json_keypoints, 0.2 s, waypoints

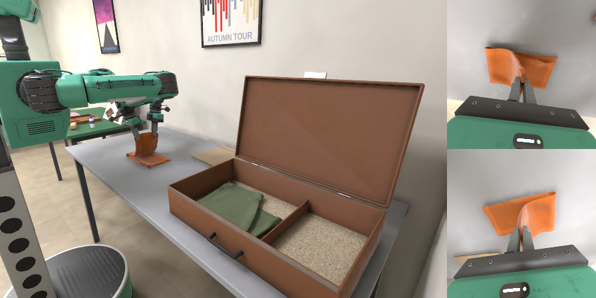R 480 21 944, 19 0 -98, -1 100 -1, 7. L 583 18 947, -19 0 -98, 0 -100 0, 8. Base. Camera -85 -1227 1345, 66 66 -35, 71 -71 -1
{"right": {"points": [456.8, 21.9, 1062.0, 480.1, 7.7, 944.4, 480.0, 34.9, 944.2]}, "left": {"points": [605.4, 17.7, 1064.3, 582.6, 4.0, 946.5, 582.7, 31.7, 946.5]}, "base": [0.0, 0.0, 0.000]}

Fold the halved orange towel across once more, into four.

{"right": {"points": [456.4, 12.3, 1059.2, 479.6, 1.8, 941.1, 479.5, 29.0, 941.8]}, "left": {"points": [605.1, 8.0, 1061.3, 582.2, -0.4, 943.2, 582.2, 24.1, 944.0]}, "base": [0.0, 0.1, 0.000]}
